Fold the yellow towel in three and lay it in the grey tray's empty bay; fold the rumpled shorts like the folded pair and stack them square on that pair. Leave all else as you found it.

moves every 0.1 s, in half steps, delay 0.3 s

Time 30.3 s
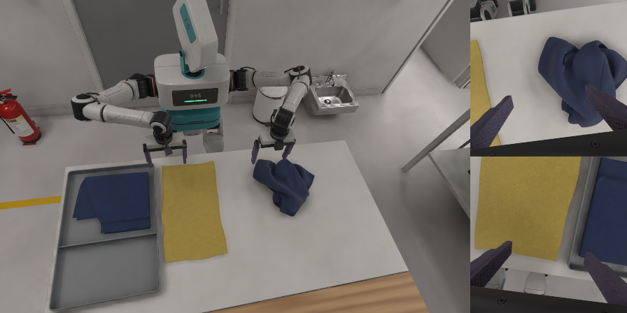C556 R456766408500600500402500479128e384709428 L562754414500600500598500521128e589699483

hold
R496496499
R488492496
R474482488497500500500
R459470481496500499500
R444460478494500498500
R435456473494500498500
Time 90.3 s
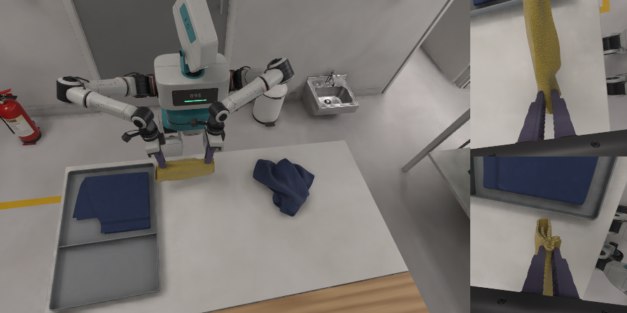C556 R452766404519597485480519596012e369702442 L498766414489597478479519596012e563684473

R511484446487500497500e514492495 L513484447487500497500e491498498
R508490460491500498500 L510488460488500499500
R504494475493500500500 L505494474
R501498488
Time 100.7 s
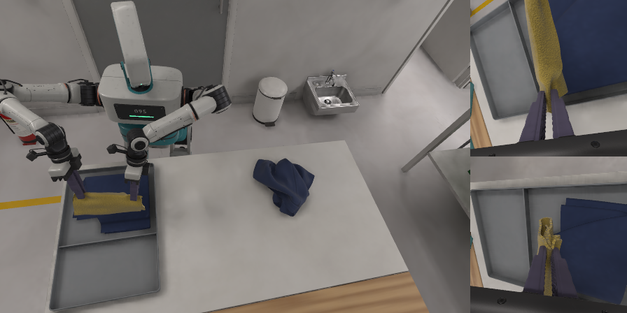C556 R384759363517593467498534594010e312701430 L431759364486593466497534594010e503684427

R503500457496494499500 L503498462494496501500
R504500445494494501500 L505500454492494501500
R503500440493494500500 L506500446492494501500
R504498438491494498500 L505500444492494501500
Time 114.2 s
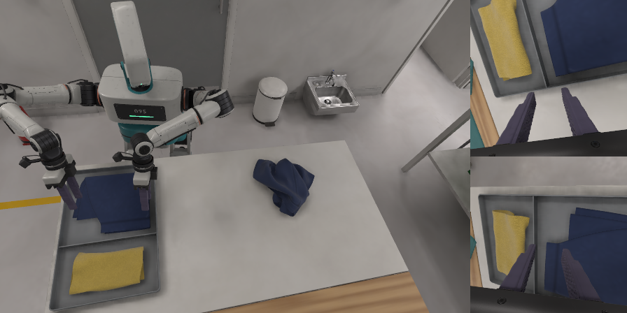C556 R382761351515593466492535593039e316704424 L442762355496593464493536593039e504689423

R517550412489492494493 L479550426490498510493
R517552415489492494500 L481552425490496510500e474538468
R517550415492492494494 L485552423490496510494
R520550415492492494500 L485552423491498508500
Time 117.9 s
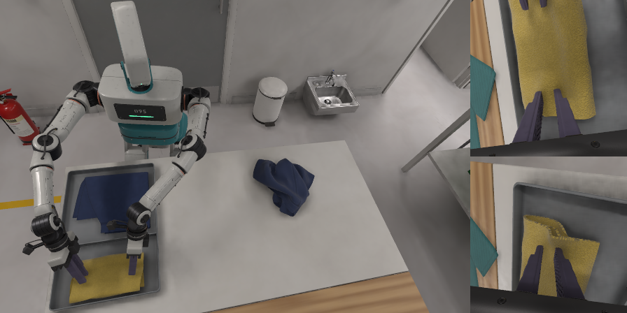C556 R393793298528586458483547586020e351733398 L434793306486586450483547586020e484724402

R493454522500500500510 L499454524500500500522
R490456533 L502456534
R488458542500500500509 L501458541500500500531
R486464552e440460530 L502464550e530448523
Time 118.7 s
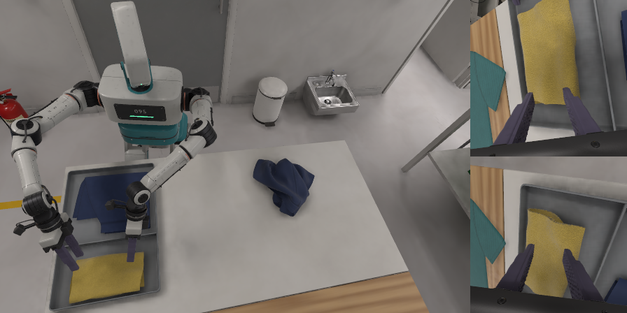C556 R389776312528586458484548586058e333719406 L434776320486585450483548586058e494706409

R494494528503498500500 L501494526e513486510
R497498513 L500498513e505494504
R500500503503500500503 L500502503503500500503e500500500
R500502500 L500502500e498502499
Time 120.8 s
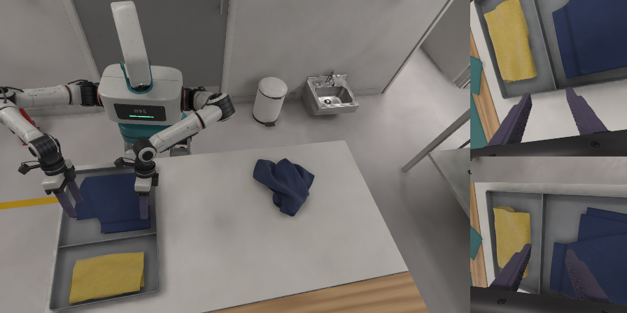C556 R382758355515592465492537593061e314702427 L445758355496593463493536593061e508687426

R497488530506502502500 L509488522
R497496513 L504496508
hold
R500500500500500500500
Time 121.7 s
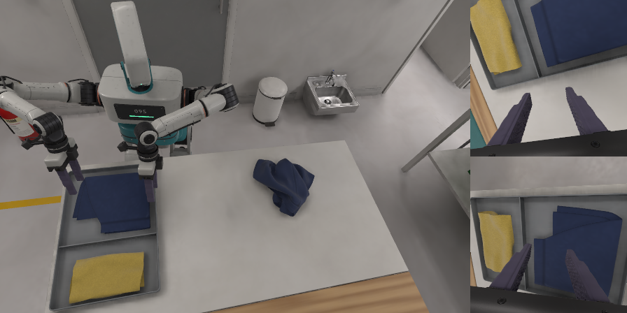C556 R380752369510595470496531595061e312699432 L449752366501595469497531595061e510684430

B499500522
R503500500 B499500529
L503500500 B498500535
B498500541
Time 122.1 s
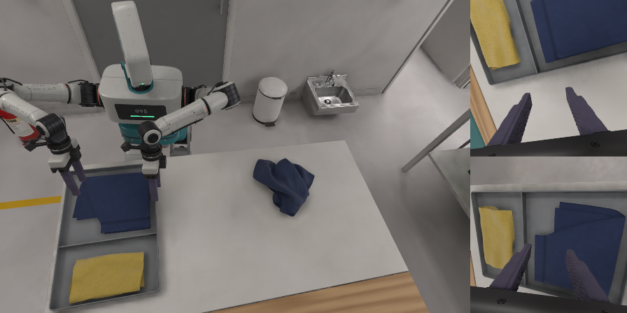C556 R385752368511595470492531595061e315699427 L454752367502595469492531595061e512684434

B497500546
B497500551
B497500556
R503498500 B497500562
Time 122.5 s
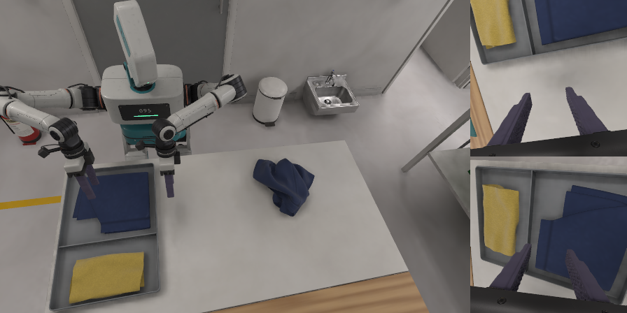C556 R401752365515595472481531593061e323699415 L469752373506595469481531593061e518684446

B496499566
L502500501 B496499570
B496500573
B496500576
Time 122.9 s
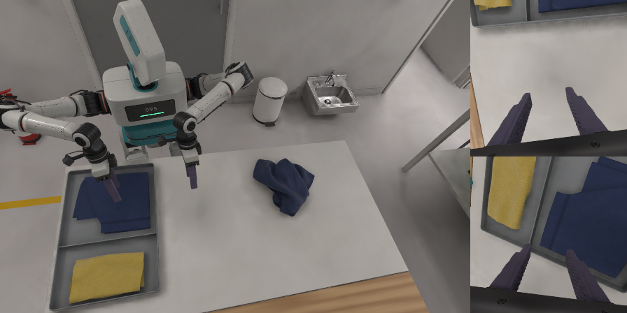C556 R424752364520595475464531588061e339699400 L489752385511595471464531588061e524684466

B496500579
B496500581
R500500500 B496500583
B496499584
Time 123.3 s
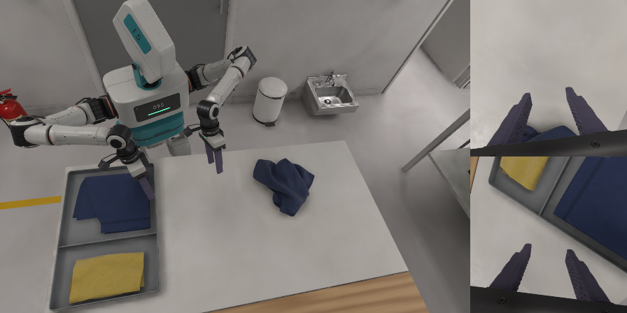C556 R452752370525595480445531577061e361699384 L511752405518595474445531577061e527684492

B495499584
B495500584
B495500584
B496500583
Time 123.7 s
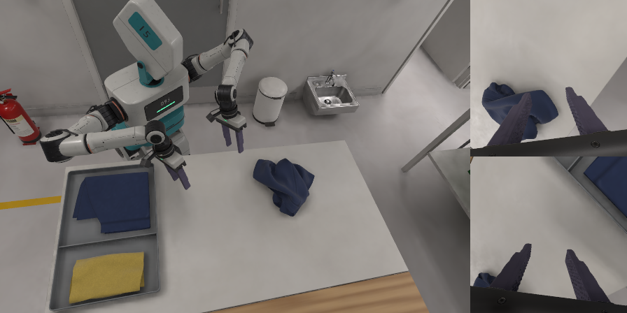C556 R481752383529595487427531561061e389699374 L529752431523595479427531561061e522684520

B496499582
B496499580
B496500577
B496500574
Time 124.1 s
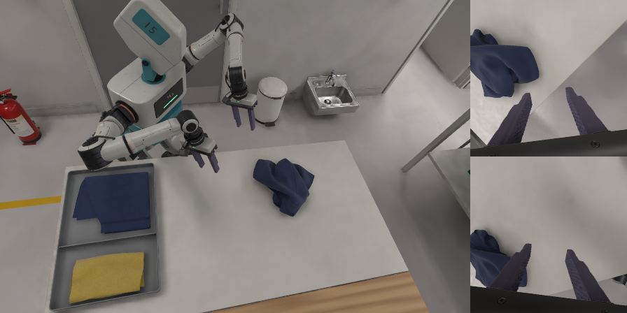C556 R503752400531595494415531543061e412699371 L539752458527595485415531543061e514684540

B496500571
B496500568
B497500563
B497500558
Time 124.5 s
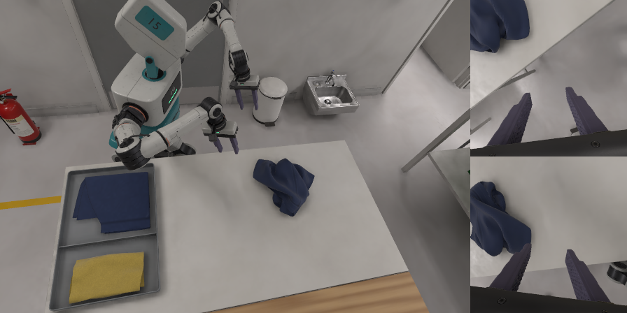C556 R523752426532595502407531520061e446698375 L543752491530595493407531520061e495684566

B497500553
R498500499 B497500549
B498499543
L500500497502500501500 B498499537
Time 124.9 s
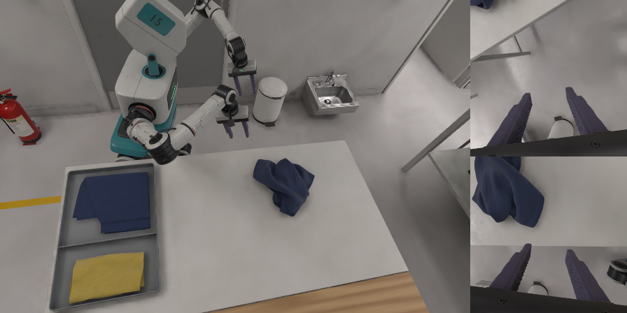C556 R533752446531595508405531503061e466698383 L540752514531595498405531503061e480684579

B498500531
R500500497 B499500525
B499500518
L501500498 B499500511
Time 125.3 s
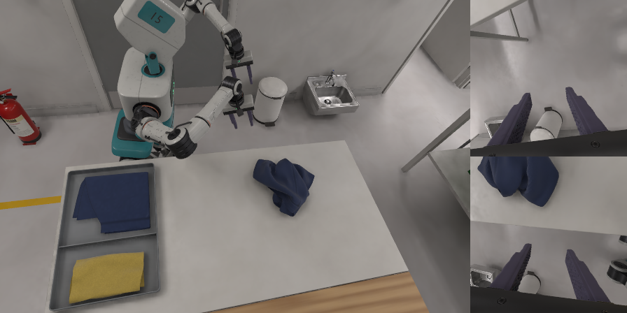C556 R537752460530595511405531491061e478699389 L536752528531595502405531492061e469684586

B500500505
B504500501
B512500500
L503502500 B523500500
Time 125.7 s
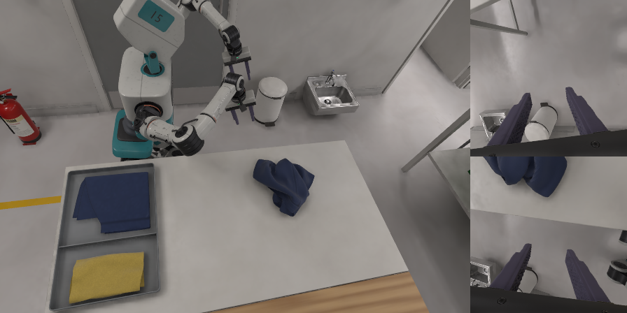C556 R538752464529595512406531488061e481699391 L535752533531595504406531488061e465684588

B533500500
B542500500
B550500500
B556500500
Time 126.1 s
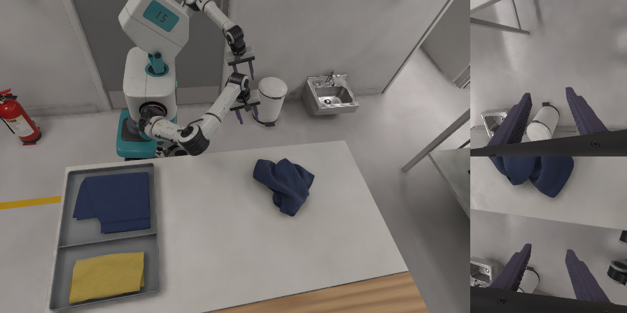C556 R546752465530595512406531488061e490699392 L543752534531595504406531488061e474684588

B561500500
B565500500
B567500500
B568500500
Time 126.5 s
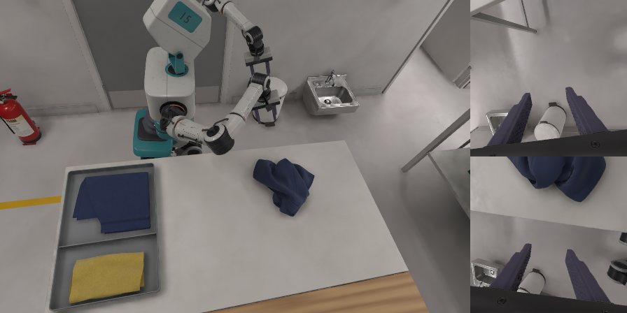C556 R570752468530595512406531488061e514699395 L567752537531595504406531488061e498684591

B566500500
B563500500
B559500500
B554500500
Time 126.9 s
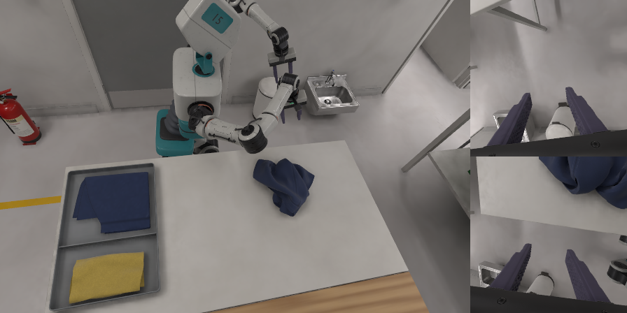C556 R600752472529595512406531488061e543699399 L597752540531595504406531488061e527684595

B547500500
B538500500
B529500500
B519500500
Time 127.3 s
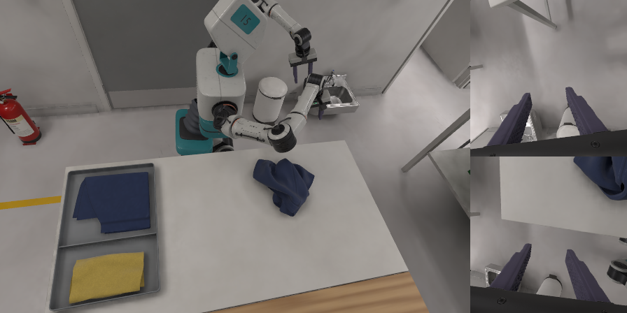C556 R624752475529595512406531488061e567699402 L621752543530595504405531488061e551684598

B509500500
B502500498
B499500492
B500500485
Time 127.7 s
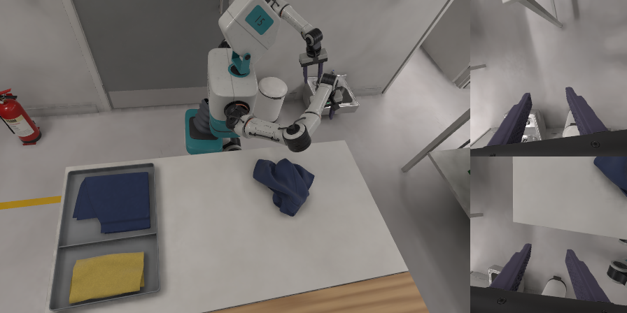C556 R633752476529595512406531488061e575699403 L630752544530595504405530488061e560684599

B500500478
R500500497 B501500471
L498500499 B501500464
L500500497 B500500458
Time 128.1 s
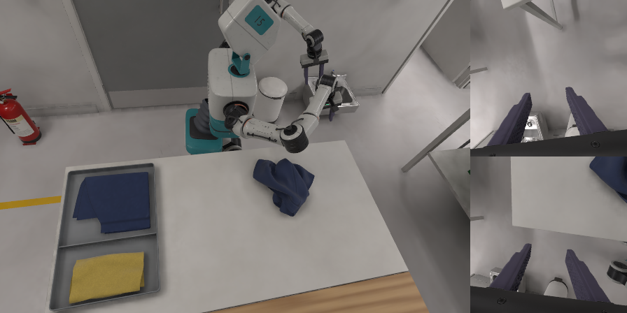C556 R631752472530595511405531491061e573699401 L630752541531595503405531491061e562684598

B500500452
B500500446
B500500441
B500500436
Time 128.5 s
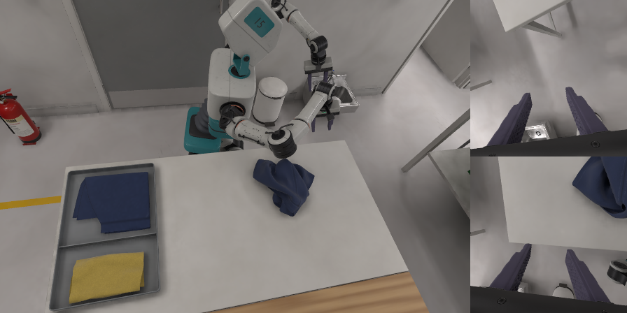C556 R625752456531595507405531504061e557699393 L634752524531595499405531504061e575684589

R498500499 B500500432
B500500428
R498500499500502500500 L500500497 B500500424
B500500421
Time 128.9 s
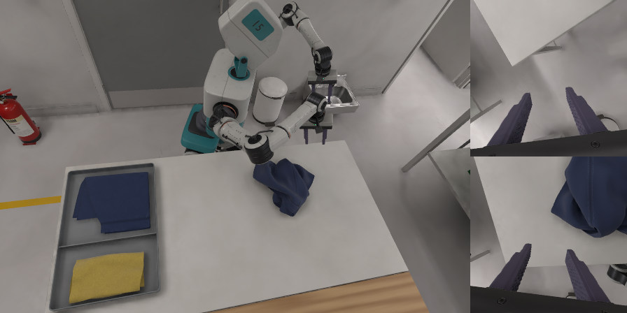C556 R615752437532595502407531519061e541699387 L635752503530595494407531520061e585684579

L500500500500502500500 B500500419
R500500500 B500500418
L500500500 B500500417
B500500416
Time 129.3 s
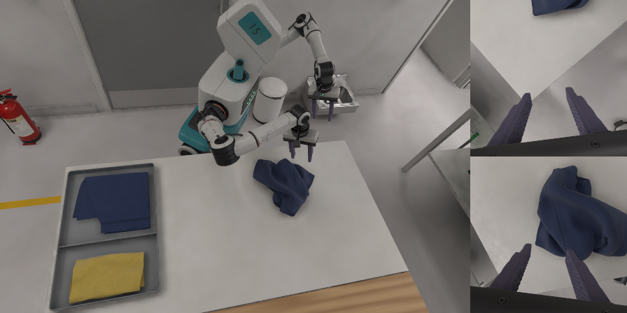C556 R592752412532595494416531544061e504699383 L629752470527595486416531544061e603684554

B500500416
B500500418
R500500500 B500500419
B500500421
